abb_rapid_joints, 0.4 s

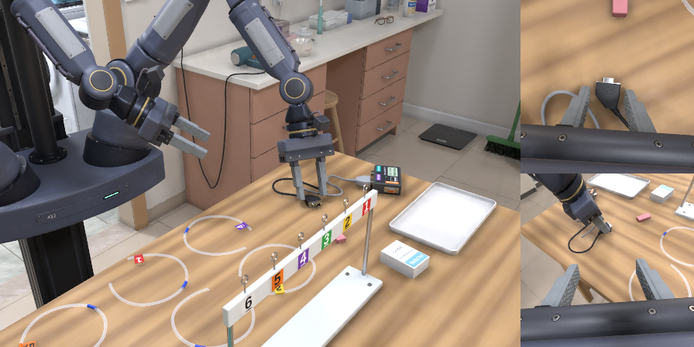R joints -91 47 -49 121 143 25 49, 380 183 150, 54 65 -53, 77 -64 0, 70. L joints 20 29 -7 100 13 26 118, 517 368 26, 41 -16 -90, -36 -93 0, 42. Torso joints 521. Camera 1187 -345 605, -67 57 -48, 65 76 0
T_ROB_R: MoveAbsJ [-90.6,47.0,-48.9,121.5,143.0,25.5,48.7], vmax, fine, tool0;
T_ROB_R: g_MoveTo 70.1;
T_ROB_L: MoveAbsJ [20.2,28.5,-7.4,100.4,12.9,25.6,118.3], vmax, fine, tool0;
T_ROB_L: g_MoveTo 42.2;
Set_torso [520.8];

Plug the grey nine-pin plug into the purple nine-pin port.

T_ROB_L: MoveAbsJ [17.2,19.4,-10.6,101.4,10.4,33.7,120.9], vmax, fine, tool0;
T_ROB_L: g_MoveTo 54.2;
